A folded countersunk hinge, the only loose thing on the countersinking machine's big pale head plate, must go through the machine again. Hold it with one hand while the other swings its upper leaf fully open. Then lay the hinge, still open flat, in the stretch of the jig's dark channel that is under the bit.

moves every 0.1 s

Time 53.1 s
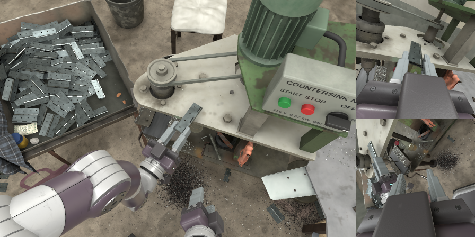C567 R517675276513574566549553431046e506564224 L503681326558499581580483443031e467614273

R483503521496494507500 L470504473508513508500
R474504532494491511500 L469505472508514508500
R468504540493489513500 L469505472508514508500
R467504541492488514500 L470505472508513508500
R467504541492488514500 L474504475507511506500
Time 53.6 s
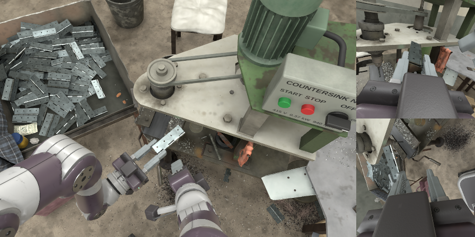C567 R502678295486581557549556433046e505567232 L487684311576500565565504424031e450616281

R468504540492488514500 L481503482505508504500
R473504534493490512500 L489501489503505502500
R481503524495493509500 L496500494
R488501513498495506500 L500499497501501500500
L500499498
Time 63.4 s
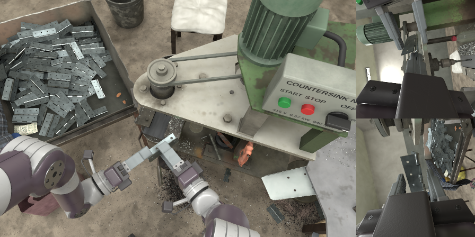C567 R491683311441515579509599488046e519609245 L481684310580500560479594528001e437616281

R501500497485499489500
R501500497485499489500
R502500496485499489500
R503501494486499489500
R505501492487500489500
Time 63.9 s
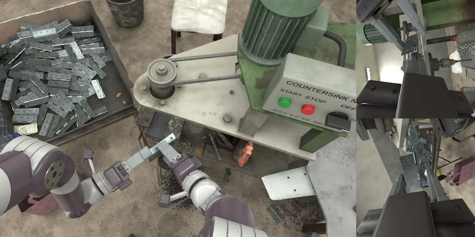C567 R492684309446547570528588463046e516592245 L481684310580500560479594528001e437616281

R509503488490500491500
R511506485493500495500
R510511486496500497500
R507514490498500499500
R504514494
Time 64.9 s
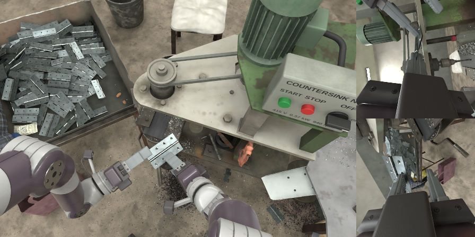C567 R497693303451559564536581453046e518593244 L481684310580500560478593528001e437616281

R503494496
R505488492
R509482487
R511478484
R510480486
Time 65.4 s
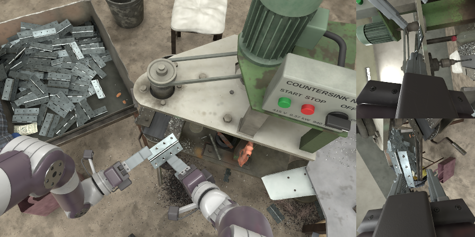C567 R500687298451559564536581453046e521586241 L481684310580500560479594528001e437616281

R507485489
R504492494
hold
hold
hold
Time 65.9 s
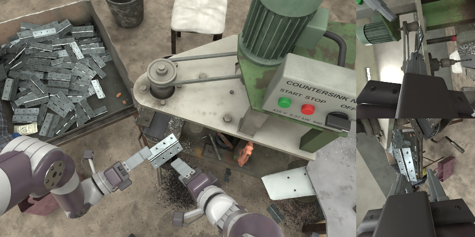C567 R502683296451559564536581453046e522582239 L481684310580500560479594528001e437616281

hold
R500501499 L500501499
R500507499e501508501 L500507499e502508502
R500515499e501516501 L500515499e502516502
R500522499e501523502 L500522499e501523501
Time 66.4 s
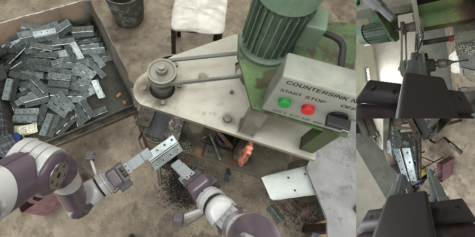C567 R502688296451559564536581453046e523586239 L481689310580500560479594528001e437620282

R500523499e501523501 L500522499e501523500
R499521498e500522500 L500519499e501521500
R499520498e500522500 L499520499e501521500
R500519499e500521500 L499519499e500521500
R500519499e500521500 L500518499e501520500
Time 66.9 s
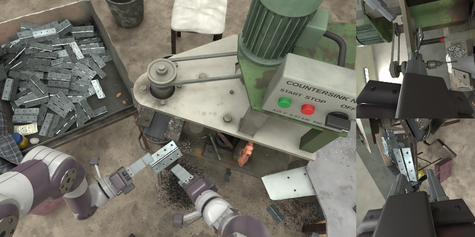C567 R502700296451559564536581453046e523598240 L481701310580500560479593528001e437632282

R500517499e500519499 L500517499e501518500
R500511499e500513498 L500511499e501512500
hold
hold
hold
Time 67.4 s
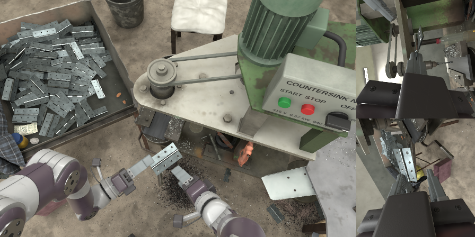C567 R502704296451559564536581453046e522603239 L481705310580500560479593528001e437637282

hold
hold
L497503501499497498500
L495507503498494497500
L492514507496491495500
L488519512495488494500
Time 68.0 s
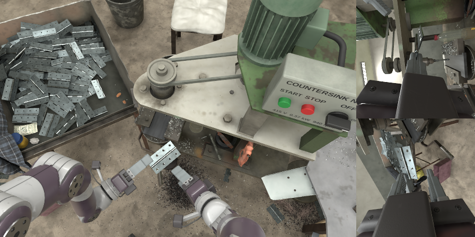C567 R502704296451559564536581453046e522603239 L479708312575499567481595524001e438641281

L486524514495485493500
L485526516494484492500
L486527518494484491500
L487528521494483492500
L489531525494483492500
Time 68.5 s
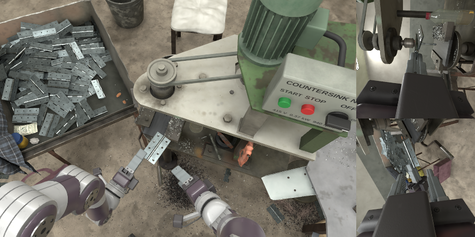C567 R502704296451559564536581453046e522603239 L472723322553497585490599510001e443656277

L491532530494485493500
L495531534495487494500
L499528535496490495500
L503520527497494497500
L503511518498497499500
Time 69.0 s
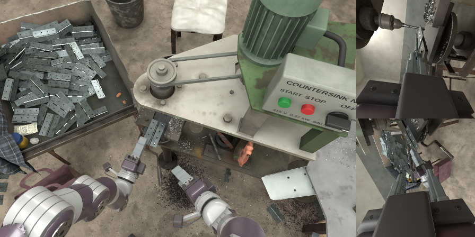C567 R502704296451559564536580453046e522603239 L470738339534499594500600501001e445671274

L502504509
L501501503499499500500
L500499500
hold
L500499500
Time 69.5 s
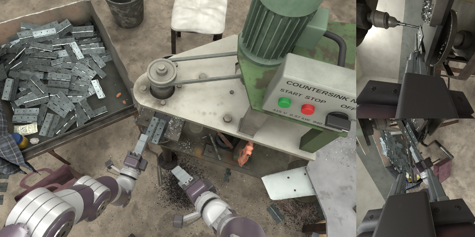C567 R502704296451559564536581453046e522603239 L471739341533500594500600500001e445672275

L502504502
L504509504
L503512505
L502511504
L501509501
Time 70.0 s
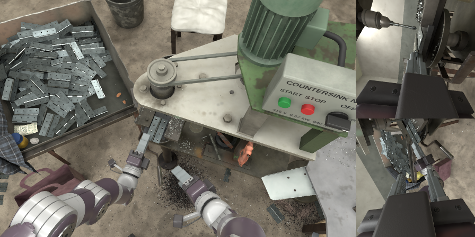C567 R502704296451559564536581453046e522603239 L472744344533500594500600500001e444678273

L500506500
hold
hold
L500500499
L500500499500499500500
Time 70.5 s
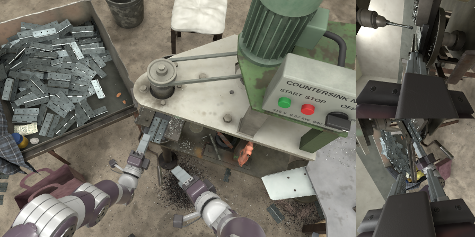C567 R502704296451559564536581453046e522603239 L472746344533500594500600500001e443681272

hold
hold
L500499499500501500511
hold
L500499499500500500500
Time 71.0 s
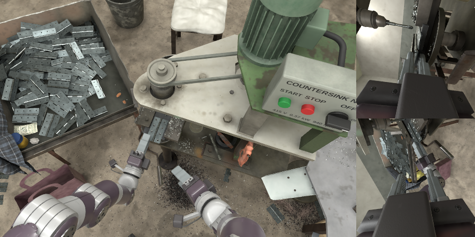C567 R502704296451559564536581453046e522603239 L472746344533500594500600500012e444681272

hold
L499499498
L498499494
L496498489
L496498485
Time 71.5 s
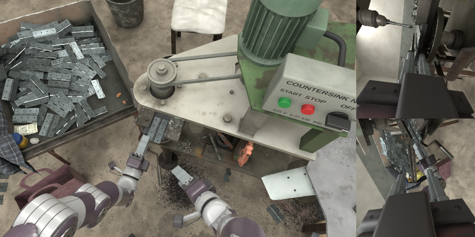C567 R502704296451559564536581453046e522603239 L471746342532500595500600500012e444680271

L498497483
L506492484
L513487488
L514488496
L511493503
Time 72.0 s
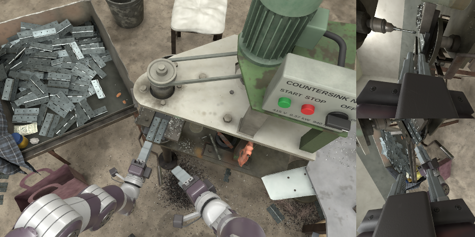C567 R502704296451559564536581453046e522603239 L475743335532500595500600500012e449675270

L508497511
L506498515
L505499516
L506499517
L506499517
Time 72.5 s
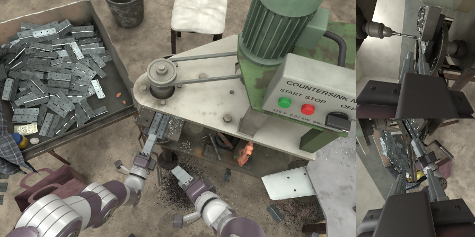C567 R502704296451559564536581453046e522603239 L479742343533500595500600500012e449677272

L505499516
L504499512
L503499507
hold
L500499500
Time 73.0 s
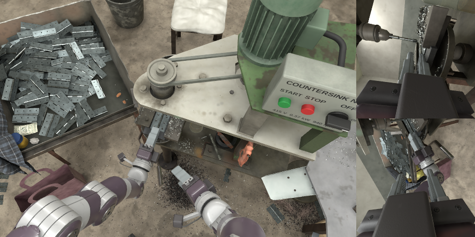C567 R502704296451559564536581453046e522603239 L481742349532500595500600500012e448678273

hold
hold
L498498495
L496496490
L494494483
L492492476500500500528
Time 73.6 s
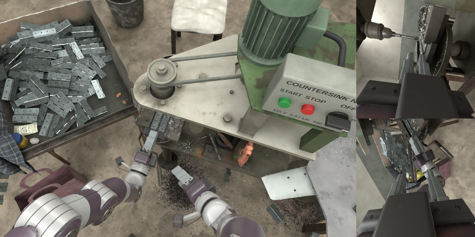C567 R502704296451559564536581453046e522603239 L479741344533500595500600500018e449675273

L491487473
L490485472
L491479473
L492478475
L493481481
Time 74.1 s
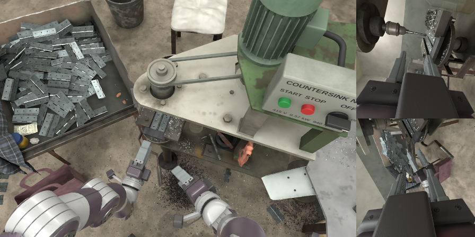C567 R502704296451559564536581453046e522603239 L474732330533501595500600499040e452664271

L495487488
L497493494
hold
hold
hold
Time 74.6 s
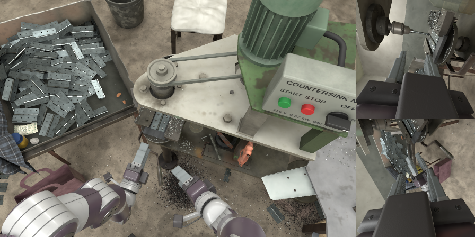C567 R502704296451559564536581453046e522603239 L473730328533500595500600500040e453661271

hold
hold
hold
hold
hold
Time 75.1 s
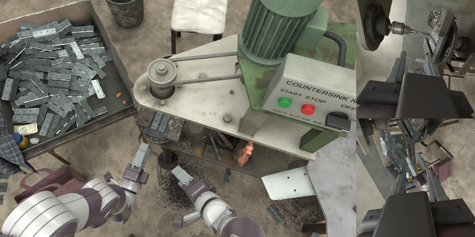C567 R502704296451559564536581453046e522603239 L473730328532500595500600500040e453661271

done
